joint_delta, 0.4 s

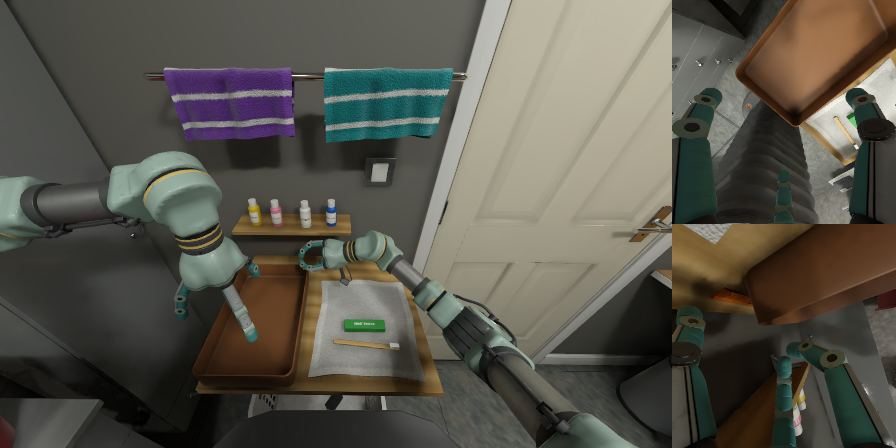R joints 53 12 -49 71 -107 58 77, 624 101 103, 23 88 -41, -54 47 70, 65, tips 0 -98 139, 10 6 146, -10 6 147. L joints 106 48 -88 128 -112 115 27, 373 200 230, 0 -1 -100, 96 -27 0, 142, tips 0 82 147, 71 -41 147, -71 -41 147. Torso joints 395. Base. Head 0 35. Camera 115 2 597, 82 0 -58, 0 -100 0

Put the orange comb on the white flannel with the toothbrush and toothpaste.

R503488498484499495497499t500500500i500500500m500500500 B500500500 E499500
